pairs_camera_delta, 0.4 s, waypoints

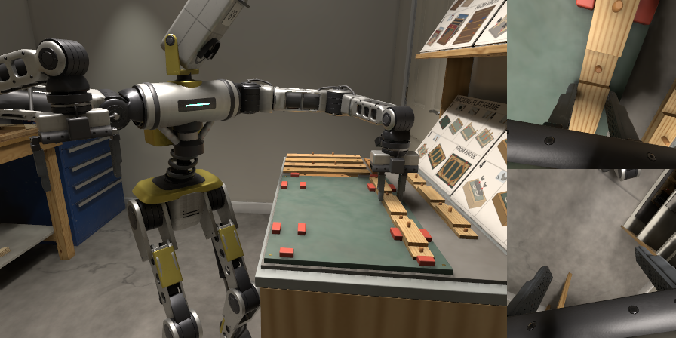R -315 15 629, 2 96 29, 80 -19 57, 110. L 369 73 913, 2 96 29, 99 2 -15, 37. Base. Camera 1234, -2 -96 -29

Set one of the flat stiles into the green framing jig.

R: position x=+1 y=+0 z=+0 | L: position x=+0 y=+2 z=+1 grip=+10 | base forward=+0 left=+0 turn_left=+0.0
